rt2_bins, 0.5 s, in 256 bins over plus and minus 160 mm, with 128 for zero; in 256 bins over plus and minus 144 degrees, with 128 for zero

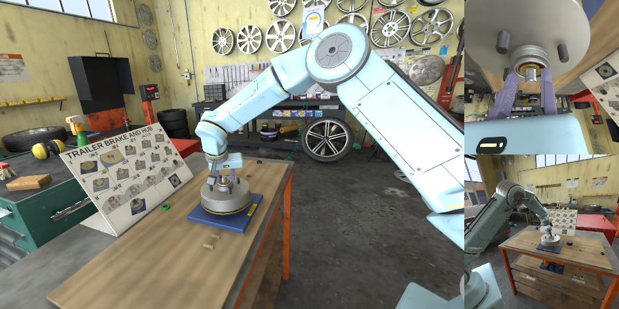R 671 54 133, 26 -17 -95, 54 84 0, 37. Base. Camera 137 382 451, 76 -55 -36, -61 -79 -8

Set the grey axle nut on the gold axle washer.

0 129 129 133 128 128 128 126 128 128 128
